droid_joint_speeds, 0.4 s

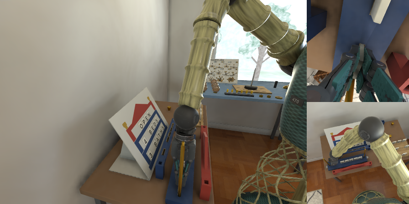R joints 126 -12 31 105 -25 -15 -30, 629 184 46, 3 25 -97, -99 16 1, 7. Torso joints 614. Camera 671 581 515, 13 -91 -39, -99 -13 -2

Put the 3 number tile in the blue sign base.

[-0.01, 0.01, 0.00, 0.00, 0.00, 0.01, 0.00, 0.73, 0.000]
